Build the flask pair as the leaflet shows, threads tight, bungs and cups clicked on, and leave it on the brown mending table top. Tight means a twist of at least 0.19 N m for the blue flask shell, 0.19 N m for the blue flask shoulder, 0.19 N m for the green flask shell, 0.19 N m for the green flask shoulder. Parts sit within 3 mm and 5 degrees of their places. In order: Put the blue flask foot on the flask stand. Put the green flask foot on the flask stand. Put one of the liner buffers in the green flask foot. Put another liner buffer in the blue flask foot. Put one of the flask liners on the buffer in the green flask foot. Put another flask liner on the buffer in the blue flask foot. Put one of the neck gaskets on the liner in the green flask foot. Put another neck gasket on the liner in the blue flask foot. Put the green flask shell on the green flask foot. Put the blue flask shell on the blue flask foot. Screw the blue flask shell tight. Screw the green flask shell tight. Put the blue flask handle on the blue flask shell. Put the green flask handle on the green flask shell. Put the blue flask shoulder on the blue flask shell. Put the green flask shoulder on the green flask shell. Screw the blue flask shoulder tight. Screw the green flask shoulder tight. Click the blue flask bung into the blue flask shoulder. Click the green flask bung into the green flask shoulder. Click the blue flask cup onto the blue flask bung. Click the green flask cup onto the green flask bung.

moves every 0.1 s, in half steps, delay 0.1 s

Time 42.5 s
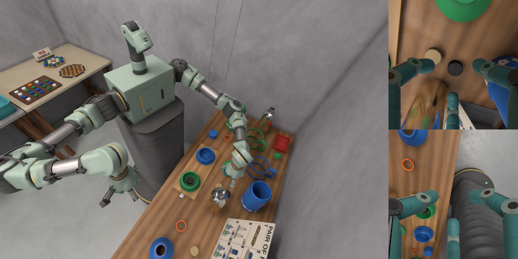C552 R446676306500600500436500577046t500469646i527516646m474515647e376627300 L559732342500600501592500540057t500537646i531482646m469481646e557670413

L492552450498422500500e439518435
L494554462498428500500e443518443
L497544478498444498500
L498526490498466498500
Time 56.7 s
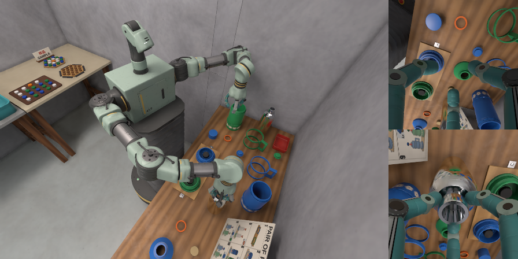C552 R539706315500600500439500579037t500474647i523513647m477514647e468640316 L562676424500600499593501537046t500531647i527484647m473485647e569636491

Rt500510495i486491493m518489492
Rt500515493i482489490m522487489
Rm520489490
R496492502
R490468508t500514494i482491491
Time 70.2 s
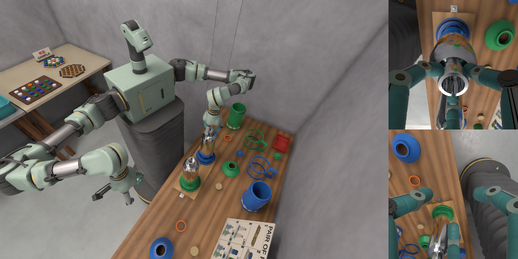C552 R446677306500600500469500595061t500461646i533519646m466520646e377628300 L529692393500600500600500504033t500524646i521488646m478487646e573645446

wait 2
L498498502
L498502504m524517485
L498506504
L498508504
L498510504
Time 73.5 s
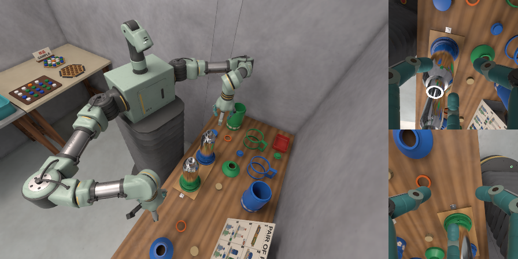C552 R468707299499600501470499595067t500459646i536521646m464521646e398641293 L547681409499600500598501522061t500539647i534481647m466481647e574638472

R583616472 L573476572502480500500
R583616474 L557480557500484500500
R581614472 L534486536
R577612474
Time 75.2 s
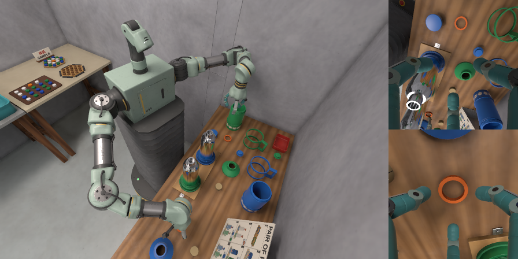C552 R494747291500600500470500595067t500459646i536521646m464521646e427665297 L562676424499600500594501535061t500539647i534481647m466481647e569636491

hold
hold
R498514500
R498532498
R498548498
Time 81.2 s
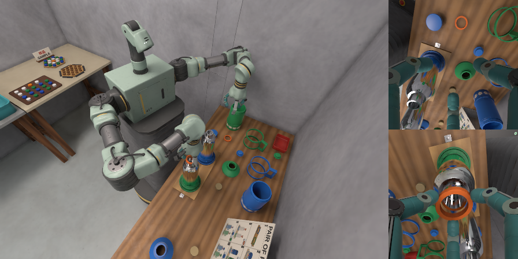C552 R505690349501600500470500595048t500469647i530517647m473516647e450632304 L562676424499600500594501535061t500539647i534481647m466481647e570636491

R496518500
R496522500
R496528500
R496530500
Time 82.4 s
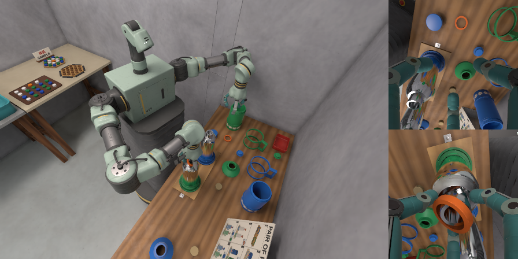C552 R505698349501600500470500595048t500468647i528517647m473516647e450637304 L562676424499600500594501535061t500539647i534481647m466481647e570636491

Rt500491500i507504500m492505500
hold
Rt500498500
hold
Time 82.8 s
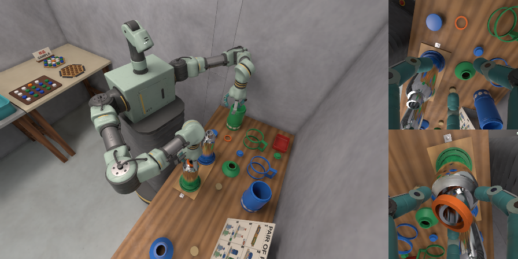C552 R505698349501600500470500595066t500458647i535520647m465520647e450637304 L562676424499600500594501535061t500539647i534481647m466481647e570636491

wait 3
R496476502
R496456502
R496440502
R496444502
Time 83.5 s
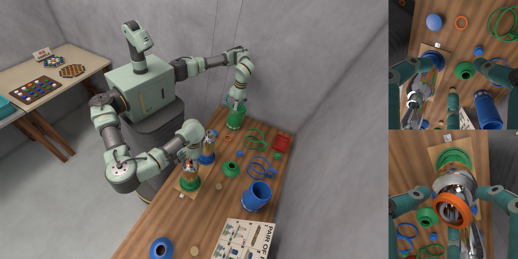C552 R505695349501600500470500595067t500458647i536521647m464521647e450636304 L562676423499600500594501535061t500539647i534481647m466481647e570636491

R496460502
hold
hold
hold
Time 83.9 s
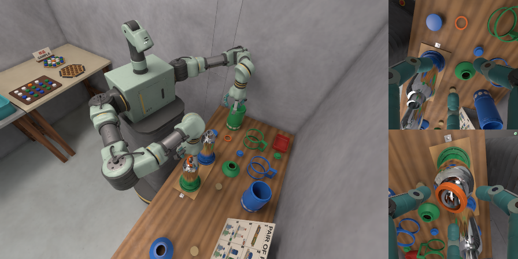C552 R504688349501600500470500595067t500458647i536521647m464521647e450631305 L562676424499600500594501535061t500539647i534481647m466481647e570636491

hold
Rt500509500i492496500m508495500
Rt500512500i489494500m511494500
Rt500513500i489494500m511493500
Rt500506500i495497500m504497500
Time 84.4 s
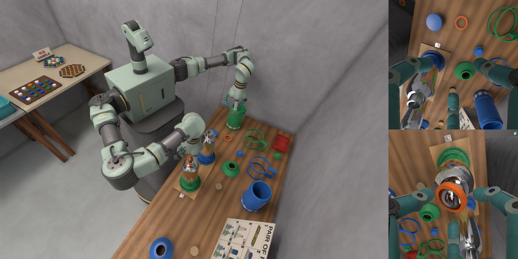C552 R505688349501600500470500595054t500466647i531518647m470518647e450631305 L562676424499600500594501535061t500539647i534481647m466481647e570636491

Rt500509497i489493496m511493496
Rt500504500i497498500m504498500
Rt500508497i491494496m510495496
Rt500517493i479488489m520488489
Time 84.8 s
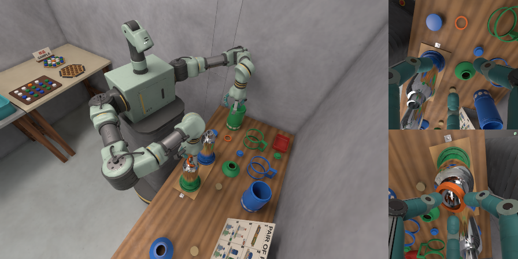C552 R505688349501600500470500595031t500476645i520512645m480511645e450631305 L562676424499600500594501535061t500539647i534481647m466481647e570636491

Rt500503500i496498499m504498499
Rt500507498i491495496m509495496
R496500500t500489505i513507507m487507507
R496504500m489506505
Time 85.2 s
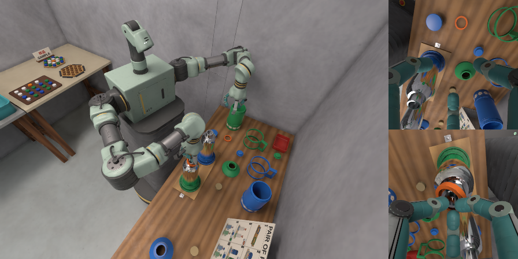C552 R505688349501600500470500595009t500485643i510506641m490506641e450631305 L562676424499600500594501535061t500539647i534481647m466481647e570636491

R496508500
R498512500i505503502
R498514500
R496498500
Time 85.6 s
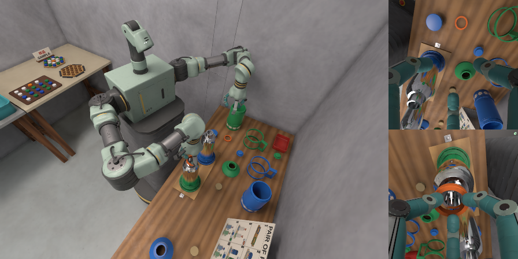C552 R504689349501600500470500595029t500477647i519511646m480511646e450631304 L562676424499600500594501535061t500539647i534481647m466481647e570636491

R496496500
Ri503502502m499501501
Rt500499500
Ri503502501
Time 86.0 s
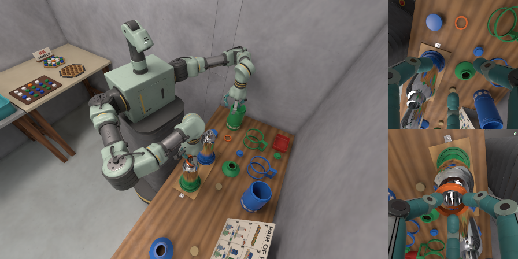C552 R504689349500600500470500595030t500477647i520511646m480511646e450631304 L562676424499600500594501535061t500539647i534481647m466481647e570636491

hold
R496498500
R496494500
R496492500500500502500
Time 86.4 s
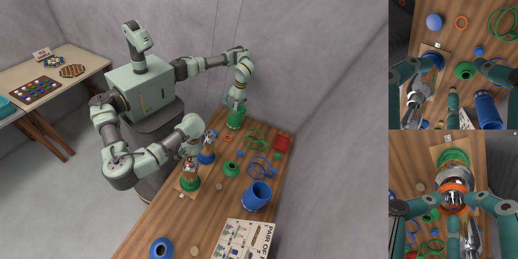C552 R504689349501600500470500595032t500476647i521512647m479512647e450631304 L562676424499600500594501535061t500539647i534481647m466481647e570636491

hold
R498494500i499499500
hold
hold
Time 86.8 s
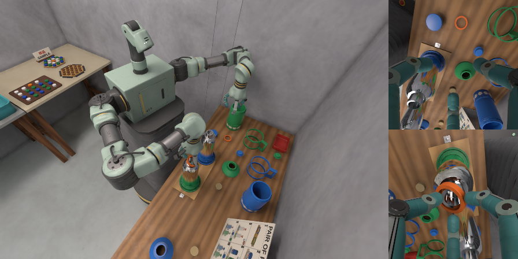C552 R504688349500600500470500595033t500476647i522513647m479512647e450631305 L562676423499600500594501535061t500539647i534481647m466481647e570636491

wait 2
Rt500494500i505503500m494503500
Rt500485500i513507500m487507500
Rt500484500i514508500m486508500
hold
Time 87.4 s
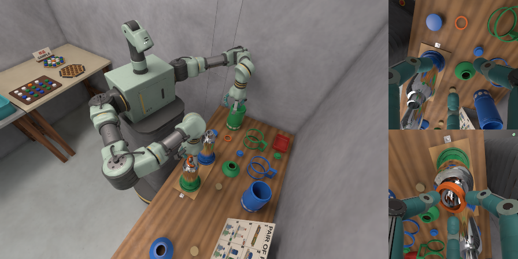C552 R504688349500600500470500595044t500469647i526515647m474515647e450631305 L562676424499600500594501535061t500539647i534481647m466481647e570636491

hold
hold
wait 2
R496500500
R496508500
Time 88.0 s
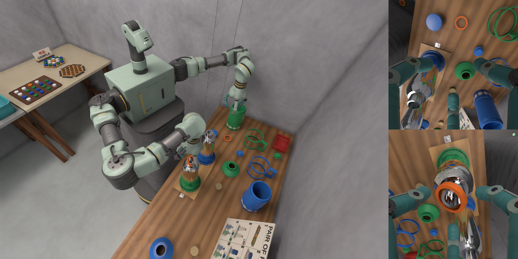C552 R504688349500600500470500595067t500458647i536521647m464520647e450631305 L562676424499600500594501535061t500539647i534481647m466481647e570636491

R496518500
R496524500
R496522500
hold
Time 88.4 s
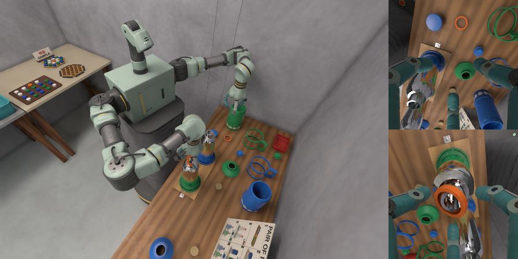C552 R504691349500600500470500595067t500458647i536521647m464520647e450632305 L562676424499600500594501535061t500539647i534481647m466481647e570636491

R496506500
hold
hold
hold
Rt500502500i497499500m503499500
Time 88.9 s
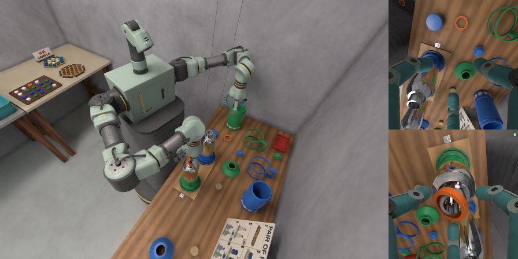C552 R504692349500600500470500595067t500458647i536521647m464520647e450634304 L562676424499600500594501535061t500539647i534481647m466481647e570636491

Rt500505500i495497500m505497500
hold
Rt500505500i496497500m504497500
Rt500506499i492496498m508496498
Rt500502500i498499500m502499500
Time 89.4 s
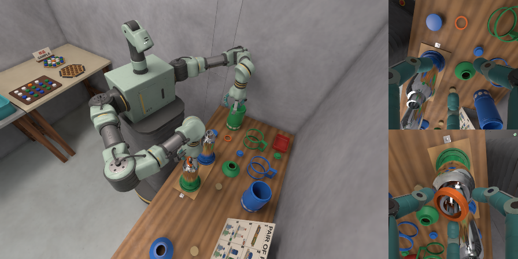C552 R504692349500600500470500595056t500463647i531518647m469518647e450634304 L562676424499600500594501535061t500539647i534481647m466481647e570636491

Rt500501500
Rm498501500
hold
hold
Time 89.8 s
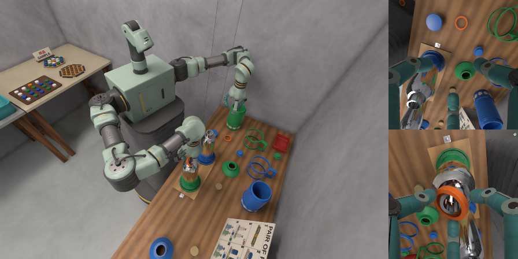C552 R504692349500600500470500595051t500466646i529517647m471517647e450634304 L562676424499600500594501535061t500539647i534481647m466481647e570636491

Rt500493500i506503500m495503500
Rt500492500i507504499m493504500
hold
hold
Ri502501500
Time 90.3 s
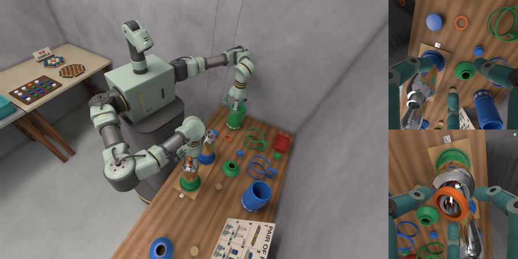C552 R504692349500600500470500595065t500459646i535520646m465520646e450634304 L562676424499600500594501535061t500539647i534481647m466481647e570636491

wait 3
R498486502
R498476502
R498470502500500498500
R498472500
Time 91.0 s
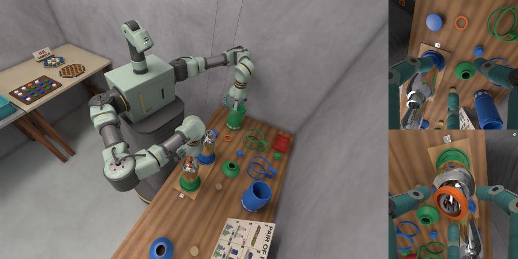C552 R504691349500600500470500595068t500458646i536521646m464521646e450633304 L562676424499600500594501535061t500539647i534481647m466481647e570636491

hold
hold
R496496500
hold
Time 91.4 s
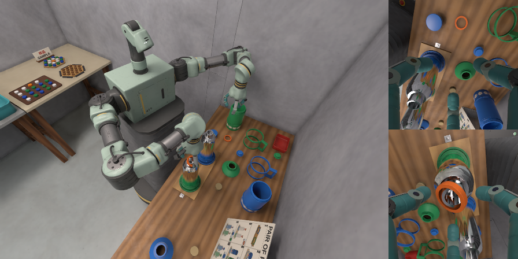C552 R505688349500600500470500595068t500458646i536521646m464521646e450631305 L562676424499600500594501535061t500539647i534481647m466481647e570636491

hold
Rt500508500i493496500m507496500
Rt500512500i490494500m510494500
Rt500512500i490494500m510494500
Rt500511500i490494500m510494500
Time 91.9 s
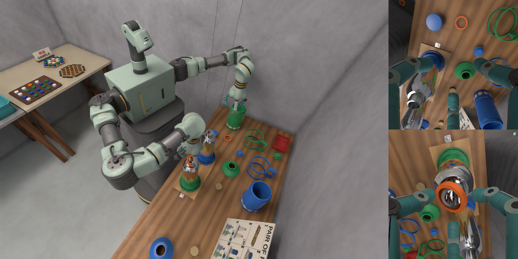C552 R504688349500600500470500595051t500467646i529517646m471517647e450631305 L562676424499600500594501535061t500539647i534481647m466481647e570636491

Rt500504499i495497499m505497499
Rt500513495i483490493m517490493
Rt500502499i498499499m503499499
Rt500511496i487493494m513492494
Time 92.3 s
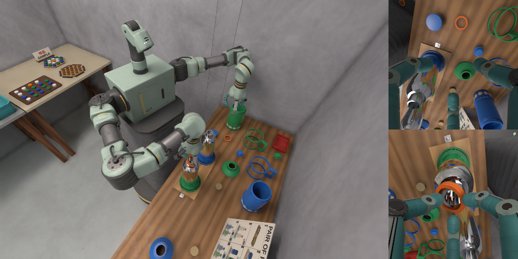C552 R504688349500600500470500595023t500479644i516509643m483510643e450631305 L562676424499600500594501535061t500539647i534481647m466481647e570636491

Rt500496503i505503504m495503504
Rt500504499i494497498m506496498
R498500500t500494503i507504504m493504504
R498504500
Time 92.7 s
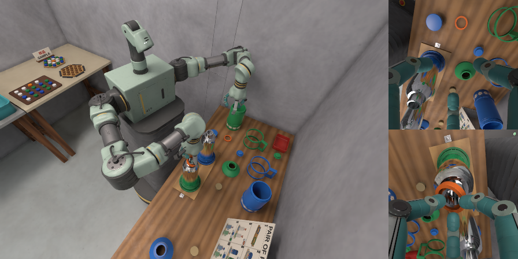C552 R504688349500600500470500595018t500481644i514508644m486508644e450631305 L562676424499600500594501535061t500539647i534481647m466481647e570636491

R498510500t500495502m493504503
R496512502
R496514502
R496498500i502501501
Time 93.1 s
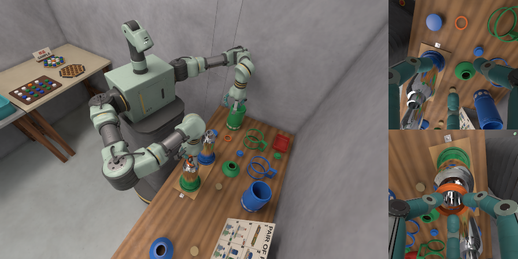C552 R505689349500600500470500595030t500476646i519511646m480511646e450631305 L562676424499600500594501535061t500539647i534481647m466481647e570636491

hold
Ri503502502
Rm499501500
hold
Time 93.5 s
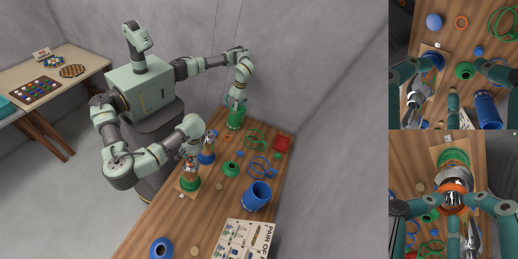C552 R505689349500600500470500595031t500476646i520512646m480512646e450631305 L562676423499600500594501535061t500539647i534481647m466481647e570636491

Ri503501501
R496498502
R496494502i503501501
R494492502
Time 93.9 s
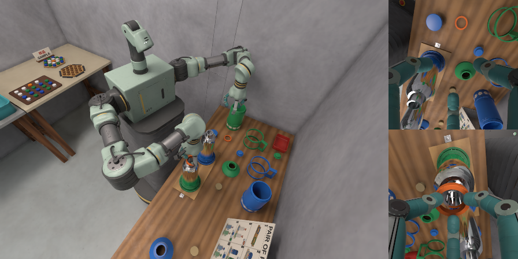C552 R505689349500600500470500595032t500476646i521512646m479512646e450631305 L562676424499600500594501535061t500539647i534481647m466481647e570636491

Ri502501501
Ri499500500
R496496500
Ri498499499
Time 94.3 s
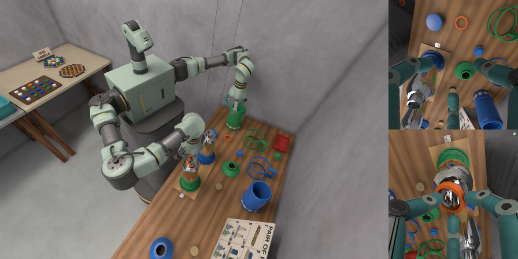C552 R504688349500600500470500595033t500476646i522513647m479512646e450631305 L562676424499600500594501535061t500539647i534481647m466481647e570636491

hold
hold
Rt500498500i502501500m498501500
Rt500489500i509505500m491505500
Rt500482500i515509500m485509500
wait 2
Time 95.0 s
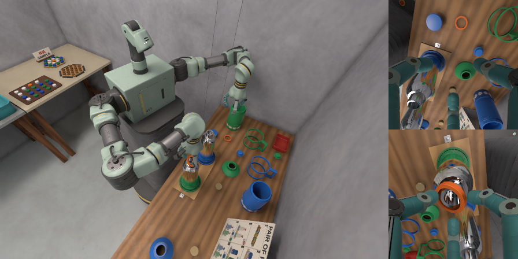C552 R504688349500600500470500595050t500466647i528516647m472516646e450631305 L562676424499600500594501535061t500539647i534481647m466481647e570636491

hold
hold
R496504500
R496512500
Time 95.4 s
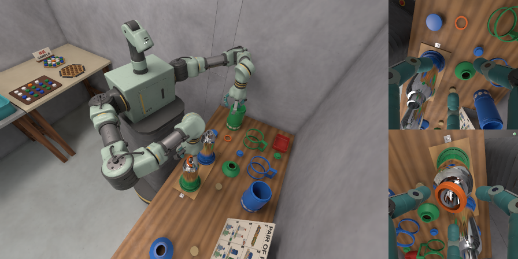C552 R504688349500600500470500595068t500458646i536521647m464521646e450631305 L562676424499600500594501535061t500539647i534481647m466481647e570636491

R496520500
R498524500
R498518500
hold
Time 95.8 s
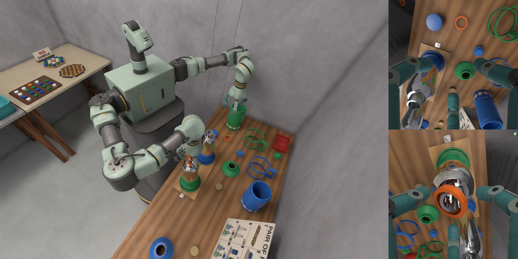C552 R504691349500600500470500595068t500458646i536521647m464521646e450633304 L562676424499600500594501535061t500539647i534481647m466481647e570636491

R496502502
hold
hold
hold
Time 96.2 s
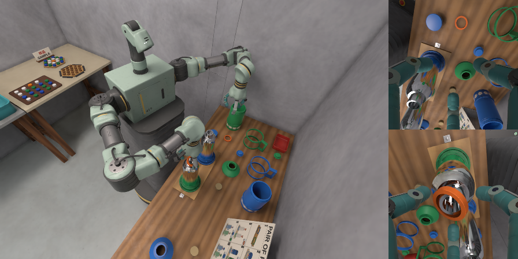C552 R504692349500600500470500595068t500458646i536521647m464521646e450634304 L562676424499600500594501535061t500539647i534481647m466481647e570636491

Rt500505500i496497500m504497500
hold
Rt500505500i496497500
Rt500505500i496498500m504498500
Rt500505499i493496499m507496499
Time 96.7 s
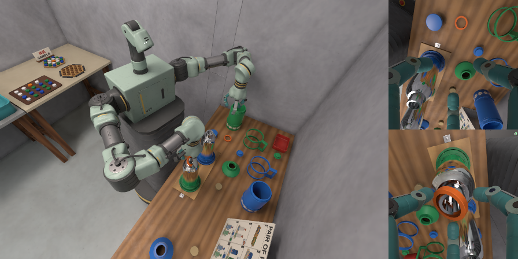C552 R504692349500600500470500595059t500463646i533519647m467519646e450634304 L562676424499600500594501535061t500539647i534481647m466481647e570636491

Rt500501500i499500500m501500500
Rt500506499i493496498m507496498
Rt500500501i501501500m499500500
Rm499500501
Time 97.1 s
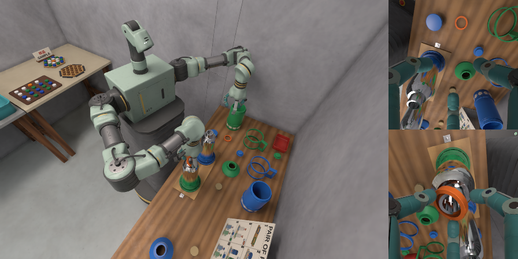C552 R504692349500600500470500595050t500467646i528516646m471517646e450634304 L562676424499600500594501535061t500539647i534481647m466481647e570636491

hold
hold
hold
Rt500494500i505503501m496503500
Rt500491500i507504501m493504500
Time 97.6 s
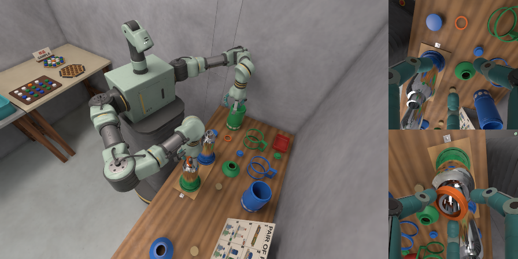C552 R504692349500600500470500595052t500466647i529517646m470517647e450634304 L562676424499600500594501535061t500539647i534481647m466481647e570636491

hold
hold
hold
hold
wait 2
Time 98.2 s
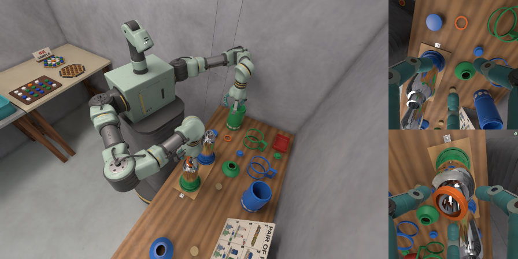C552 R504692349500600500470500595068t500458647i536521647m464521647e450634304 L562676424499600500594501535061t500539647i534481647m466481647e570636491

R500498498504500510500
R502500496509500520500
R504502494515500529500
R504502496517500531500
R504502496517500531500
